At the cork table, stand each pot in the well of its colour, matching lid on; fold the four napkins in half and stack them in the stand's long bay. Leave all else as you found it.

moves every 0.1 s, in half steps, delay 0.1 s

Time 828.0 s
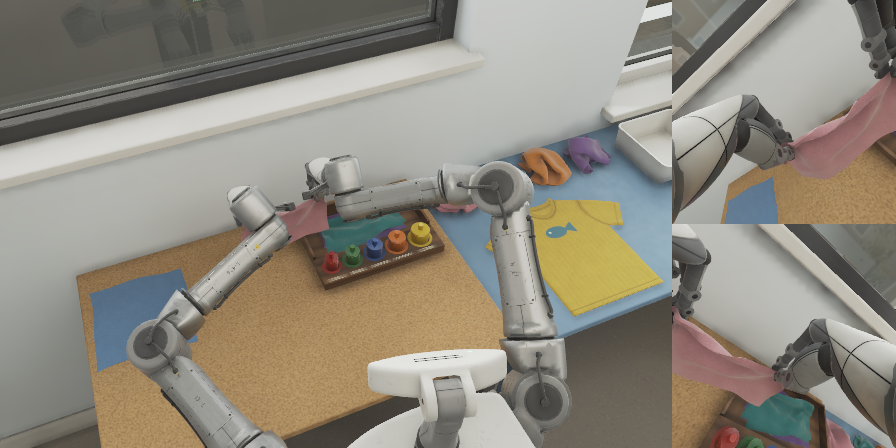C547 R489769536494599516463483591000t517544633i526553635m503549634r489549631e582702467 L448773519493598516536517408000t517460635i525447635m509446637r488449632e416756415

Rt504531484 Lt505463482 B508437500
Rt504531484 Lt505463482 B507441500
Rt504531484 Lt505463482 B507445500
Rt504531484 Lt505463482 B507450500
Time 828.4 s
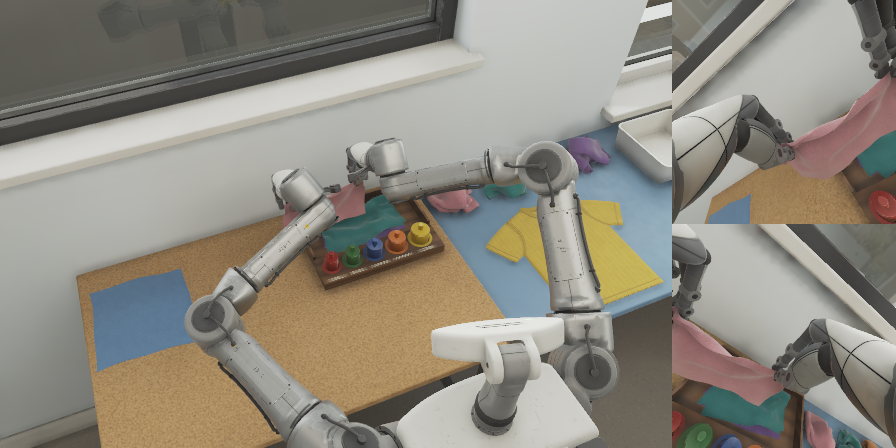C547 R514769550493599516463483591000t517544633i526553635m503549634r489549631e607702481 L473773533493598516536517408000t517460635i525447635m509446637r488449632e440756428

Rt504531484 Lt505463482 B506455500
Rt504531484 Lt505463482 B505460500
Rt504531484 Lt505463482 B504467500
Rt504531484 Lt505463482 B504473500
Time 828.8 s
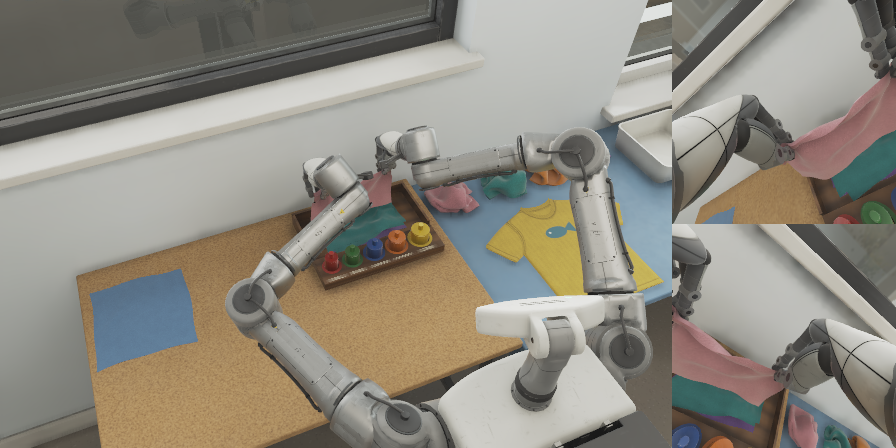C547 R533769561493599516463483591000t517544633i526553635m503549634r489549631e627702492 L492773544493598516536517408000t517460635i525447635m509446637r488449632e461756440

Rt504531484 Lt505463482 B503479500
Rt504531484 Lt505463482 B502486500
Rt504531484 Lt505463482 B501493500
Rt504531484 Lt505463482
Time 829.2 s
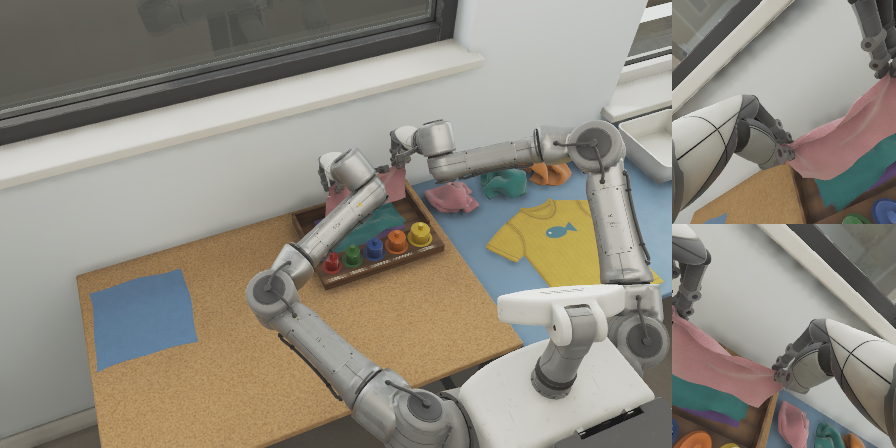C547 R540769564493599516463483591000t517544633i526553635m503549634r489549631e633702495 L499773548493598516536517408000t517460635i525447635m509446637r488449632e466756443

Rt504531484 Lt505463482
Rt504531484 Lt505463482
Rt504531484 Lt505463482
Rt504531484 Lt505463482
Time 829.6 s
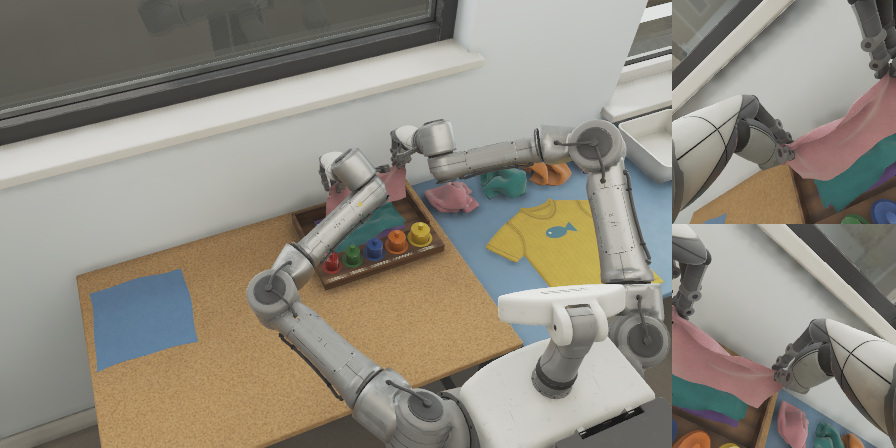C547 R540769564494598516463483591000t517544633i526553635m503549634r489549631e633702496 L499773548494598516536518408000t517460635i525447635m509446637r488449632e467756443

Rt504531484 Lt505463482
Rt504531484 Lt505463482
Rt504531484 Lt505463482
Rt504531484 Lt505463482
Rt504531484 Lt505463482
Rt504531484 Lt505463482
Rt504531484 Lt505463482
Rt504531484 Lt505463482
Rt504531484 Lt505463482
Rt504531484 Lt505463482
Rt504531484 Lt505463482
Rt504531484 Lt505463482
Rt504531484 Lt505463482
Rt504531484 Lt505463482
Rt504531484 Lt505463482
Rt504531484 Lt505463482
Rt504531484 Lt505463482
Rt504531484 Lt505463482
Rt504531484 Lt505463482
Rt504531484 Lt505463482
Rt504531484 Lt505463482
Rt504531484 Lt505463482
Rt504531484 Lt505463482
Rt504531484 Lt505463482
Rt504531484 Lt505463482
Rt504531484 Lt505463482
Rt504531484 Lt505463482
Rt504531484 Lt505463482
Rt504531484 Lt505463482
Rt504531484 Lt505463482
Rt504531484 Lt505463482
Rt504531484 Lt505463482
Rt504531484 Lt505463482
Rt504531484 Lt505463482
Rt504531484 Lt505463482
Rt504531484 Lt505463482
Rt504531484 Lt505463482
Rt504531484 Lt505463482
Rt504531484 Lt505463482
Rt504531484 Lt505463482
Rt504531484 Lt505463482
Rt504531484 Lt505463482
Rt504531484 Lt505463482
Rt504531484 Lt505463482
Rt504531484 Lt505463482
Rt504531484 Lt505463482
Rt504531484 Lt505463482
Rt504531484 Lt505463482
Rt504531484 Lt505463482
Rt504531484 Lt505463482
Rt504531484 Lt505463482
Rt504531484 Lt505463482
Rt504531484 Lt505463482
Rt504531484 Lt505463482
Rt504531484 Lt505463482
R500498500t504531484 L500498500t505463482
R498500504t504531484 L498500504t505463482
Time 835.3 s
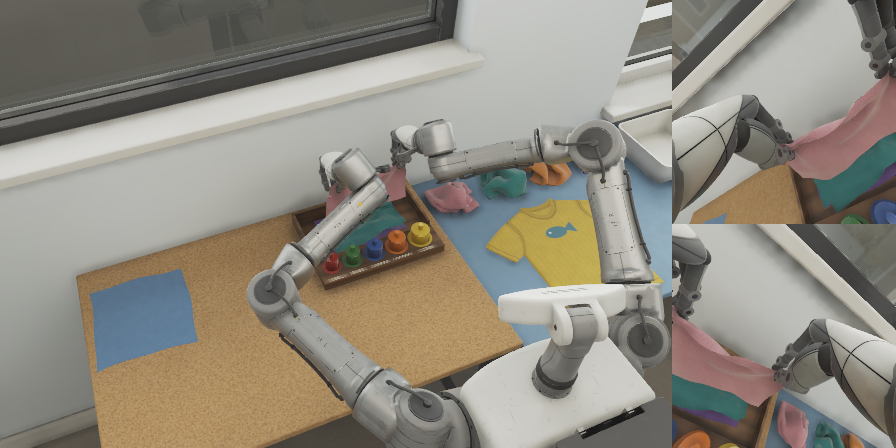C547 R540769564494599516463483591000t517544633i526553635m503549634r489549631e633702496 L499773548493598516536517408000t517460635i525447635m509446637r488449632e467756443

R496500508t504531484 L496502510t505463482
R496500514502500502500t504531484 L494502514502500502500t505463482
R494502518504500502500t504531484 L492502518504500502500t505463482
R493502522t504531484 L492502520t505463482
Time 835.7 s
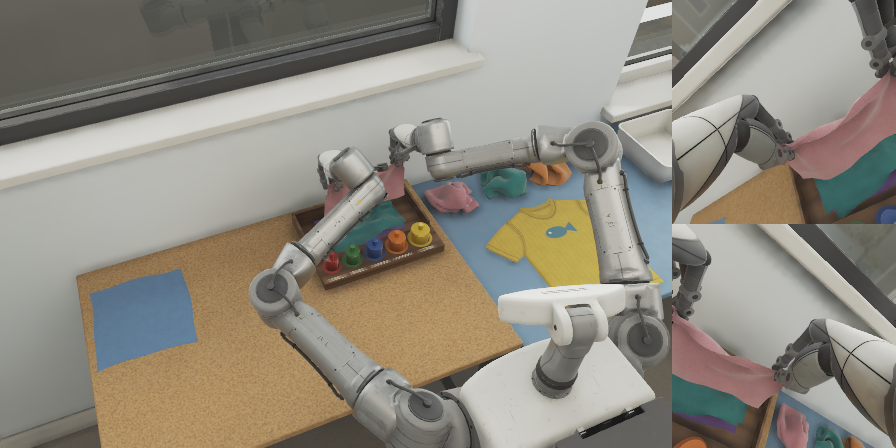C547 R539769567493598517463482591000t517544633i526553635m503549634r489549631e632704496 L497774551493598517536518409000t517460635i525447635m509446637r488449632e468756444

R489504524504500502500t504531484 L489504524504500500500t505463482
R489504526t504531484 L489506526504500502500t505463482
R489502526504500502500t504531484 L489506526t505463482
R491502526t504531484 L489504526504500502500t505463482
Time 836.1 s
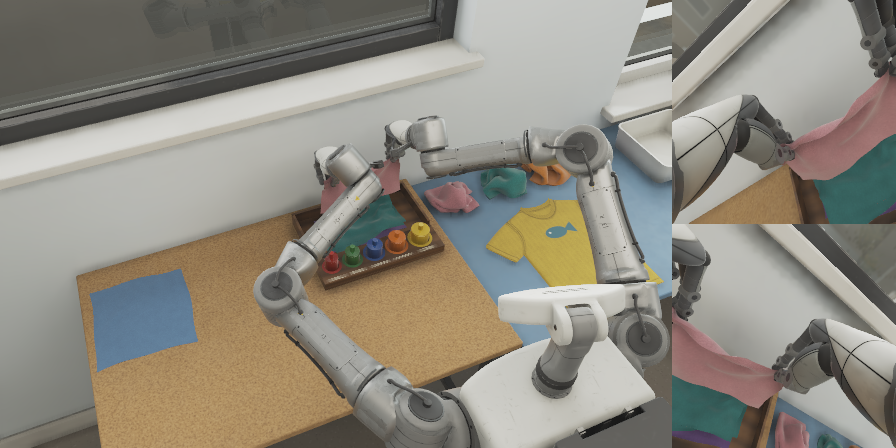C547 R536770573493598519463480591000t517544633i526553635m503549634r489549631e628707498 L495776556492598519536520409000t517460635i525447635m509446637r488449632e470757446

R489504524504500502500t504531484e472522507 L489504526t505463482
R489502524t504531484e470522507 L491506526504500502500t505463482
R489502526504502502500t504531484e472524507 L489506526504500502500t505463482
R491504526504502502500t504531484 L489504524504500502500t505463482
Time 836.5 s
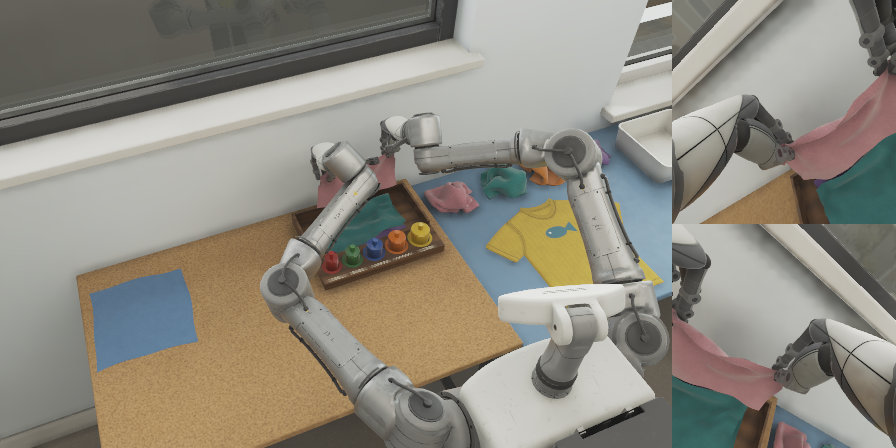C547 R533771579492598521463478590000t517544633i526553635m503549634r489549631e624711499 L492777563491597521536522409000t517460635i525447635m509446637r488449632e473758449

R491504526504500502500t504531484 L489504524504500502500t505463482
R491504526504500502500t504531484 L491506526504500502500t505463482
R493508524504500502500t504531484 L491508524504498502500t505463482
R492512518504500502500t504531484 L492512518t505463482
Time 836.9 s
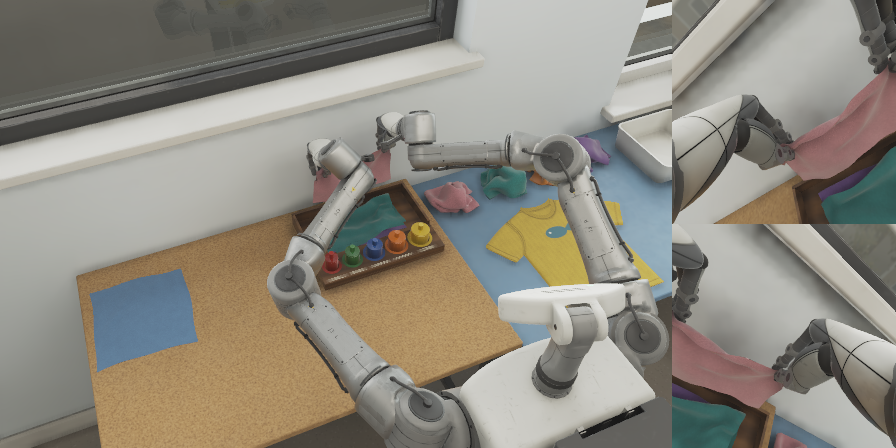C547 R531773586491597523464476590000t517544633i526553635m503549634r489549631e620715501 L490779569491597523535524410000t517460635i525447635m509446637r488449632e476759451

R494516514t504531484 L494518514504500500500t505463482
R496522510t504531484 L496524510t505463482
R496526506t504531484 L496528508t505463482
R498528504t504531484 L498530506t505463482
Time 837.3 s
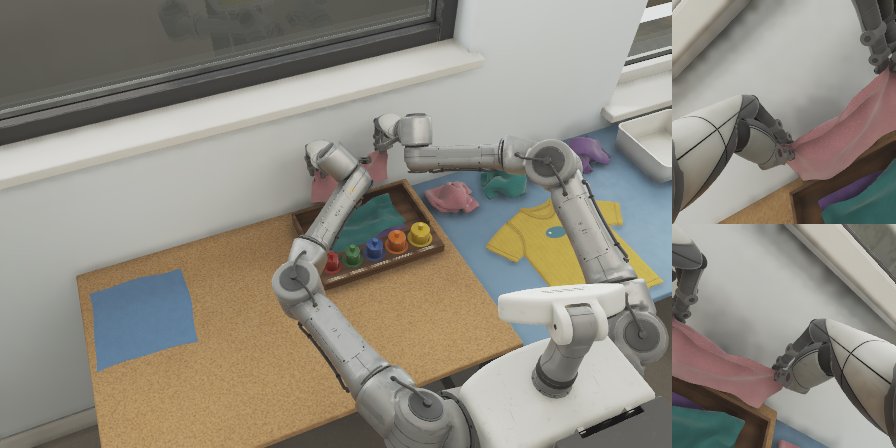C547 R529777589491597524464474590000t517544633i526553635m503549634r489549631e617720502 L488783573491597524536526410000t517460635i525447635m509446637r488449632e479761453

R500530504t504531484e484526504 L498530504t505463482
R500528504t504531484e484526504 L498530502t505463482e508512506
R500526500t504531484e488526506 L500526500t505463482
R504526494t504531484e494520506 L502524496t505463482
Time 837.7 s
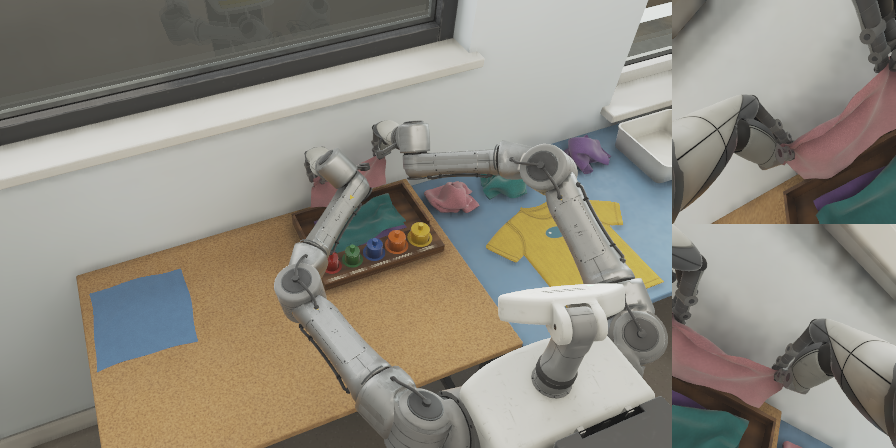C547 R529784591491597524464474590000t517544633i526553635m503549634r489549631e615724503 L487790574490597524536526410000t517460635i525447635m509446637r488449632e479765453

R506526486t504531484 L506526490t505463482
R508524482t504531484 L508524484t505463482
R510522480t504531484 L508524480t505463482
R511520478t504531484 L507520478t505463482
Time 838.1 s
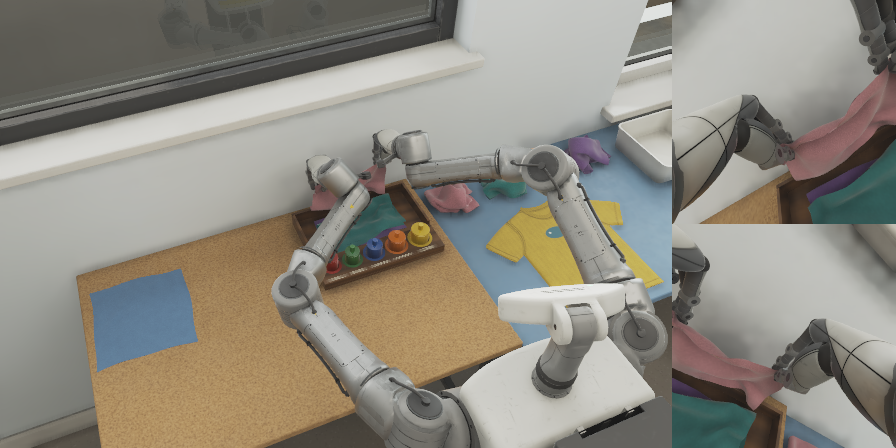C547 R529790588491597524464474590000t517544633i526553635m503549634r489549631e617725504 L488796572490596524536526410000t517460635i525447635m509446637r488449632e478768452

R511520478t504531484 L509520478t505463482
R509520478t504531484 L511518478t505463482
R510516482t504531484 L510516480t505463482
R508512484t504531484 L506510484t505463482
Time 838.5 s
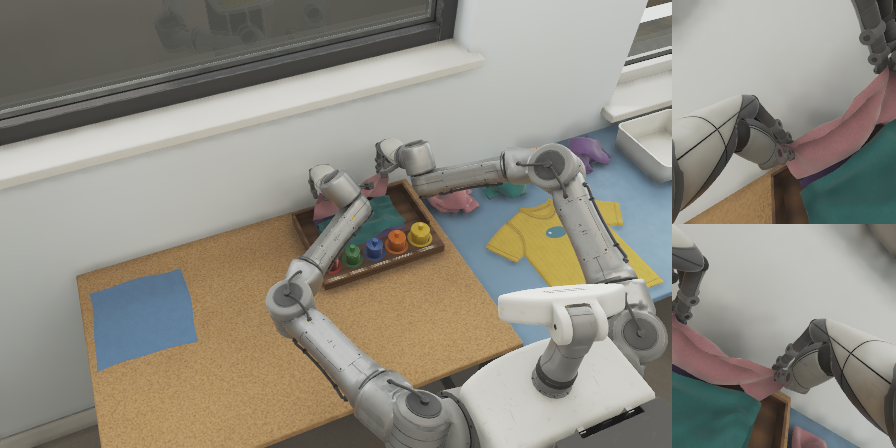C547 R531794584490597524464474590000t517544633i526553635m503549634r489549631e620726505 L490801568490596525536526410000t517460635i525447635m509446637r488449632e475772449

R506508488t504531484 L504506490t505463482
R504504492t504531484 L504504492t505463482
R504500496t504531484 L504502494t505463482
Rt504531484 Lt505463482
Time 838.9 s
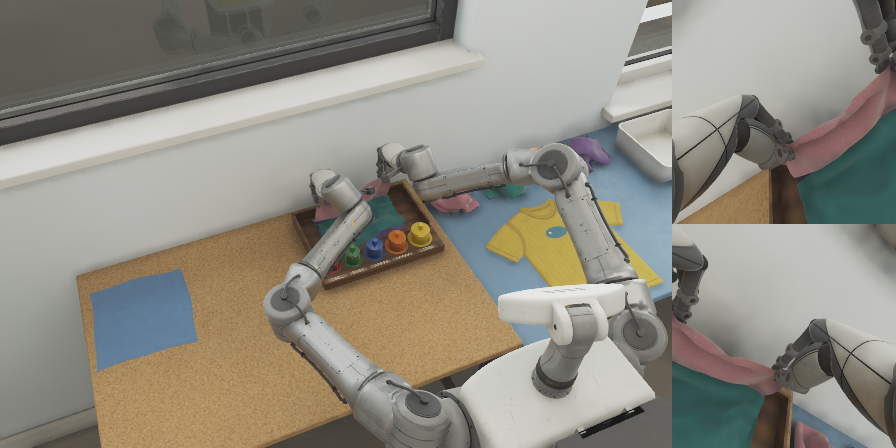C547 R532796582490597524464474590000t517544633i526553635m503549634r489549631e622726506 L491803566490596525536526410000t517460635i525447635m509446637r488449632e473774447

Rt504531484 Lt505463482
Rt504531484 Lt505463482
R500498498t504531484 Lt505463482
R500500498t504531484 Lt505463482
R500502498t504531484 L500500498t505463482
R498504498t504531484 L498502498t505463482
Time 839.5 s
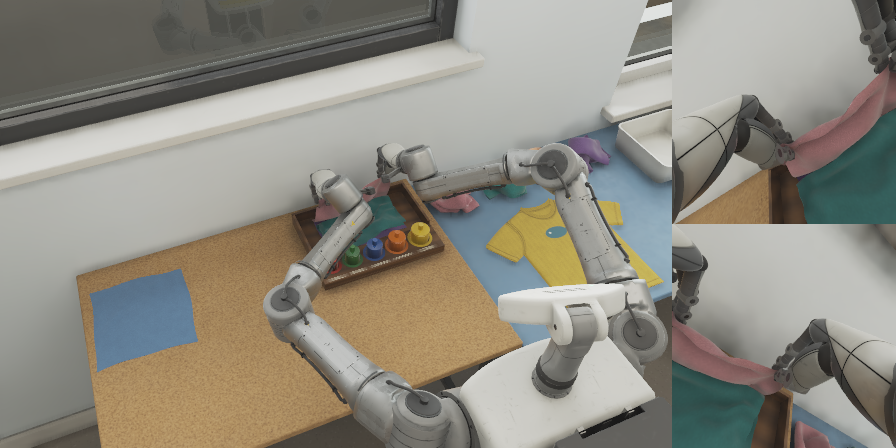C547 R532796582490597524464474590000t517544633i526553635m503549634r489549631e622726506 L491803566490597524536526410000t517460635i525447635m509446637r488449632e473774447

R494506496t504531484 L496504498t505463482
R494510496t504531484e482510498 L494506498498500500500t505463482
R494514494t504531484 L494508498t505463482
R496514494498502500500t504531484 L496508496t505463482
